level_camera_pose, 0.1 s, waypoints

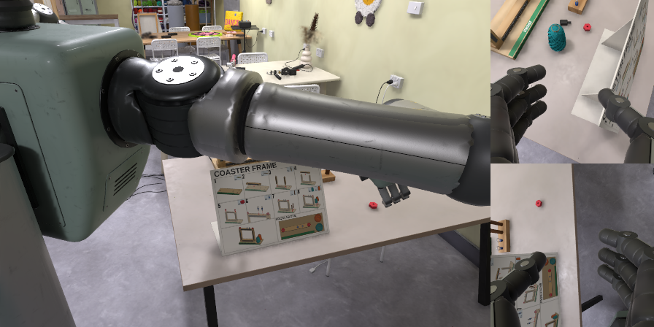R 377 483 743, 41 79 46, 28 37 -89, 58, tips 0 -39 145, 23 37 146, 0 37 147, -23 37 147. L -118 504 1057, 53 75 40, 60 1 -80, 57, tips 0 38 145, 23 -37 147, 0 -37 147, -23 -37 147. Base. Camera 1594, 0 49 87, 100 -1 0
R594621436541579546528537411058t500500500i500500500m500500500r500500500 L470626514553575540560501420057t500500500i500500500m500500500r500500500 B500500500

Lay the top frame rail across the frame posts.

R594621436542578546528537411058m500499500r500499500 L470626514553575540560501420058t500501500 B479394526
